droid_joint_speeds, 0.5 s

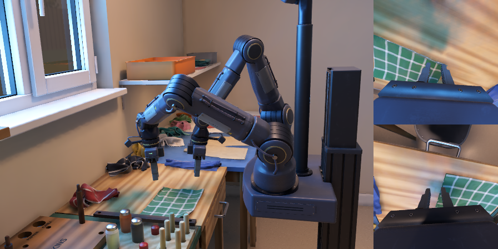R joints -65 49 -36 115 13 30 10, 366 4 832, 12 0 -99, -26 96 -3, 27. L joints 2 56 30 82 -46 68 -119, 516 74 834, -8 1 -100, 27 -96 -3, 27. Torso joints 466. Base. Camera 41 1355 1353, 25 -94 -23, -97 -25 -4

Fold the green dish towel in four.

[-0.17, 0.23, 0.03, 0.03, 0.29, -0.18, 0.46, 0.76, -0.07, 0.11, 0.02, 0.16, -0.14, -0.17, -0.16, 0.75, 0.000, 0.000, 0.000, 0.000]
